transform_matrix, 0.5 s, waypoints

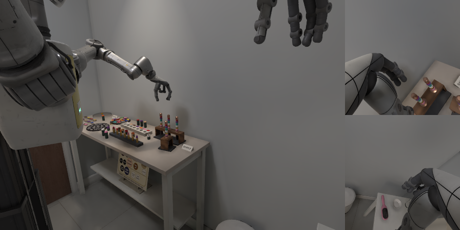R 498 -454 1338, 0 0 -100, 100 0 0, 104, tips 9 -10 133, 25 112 135, 7 113 135, -11 113 131. L 574 340 1090, 0 -1 -100, -100 -7 0, 53, tips 13 -16 134, 26 -85 136, 7 -85 136, -11 -44 72. Base. Camera 169 -697 1298, 39 88 -27, 91 -42 -2
right matrix: -0.001 1.000 -0.002 0.498 1.000 0.001 0.002 -0.454 0.002 -0.002 -1.000 1.338; gripper: 0.104; thumb: 0.009 -0.010 0.133; index: 0.025 0.112 0.135; middle: 0.007 0.113 0.135; ring: -0.011 0.113 0.131
left matrix: 0.073 -0.997 0.005 0.574 -0.997 -0.073 -0.005 0.340 0.006 -0.004 -1.000 1.090; gripper: 0.053; thumb: 0.013 -0.016 0.134; index: 0.026 -0.085 0.136; middle: 0.007 -0.085 0.136; ring: -0.011 -0.044 0.072
base: 0.000 0.000 0.000

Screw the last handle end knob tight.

right matrix: 0.000 1.000 -0.002 0.500 1.000 0.000 0.001 -0.454 0.001 -0.002 -1.000 1.338
left matrix: 0.073 -0.997 -0.002 0.570 -0.997 -0.073 -0.004 0.343 0.004 0.002 -1.000 1.092
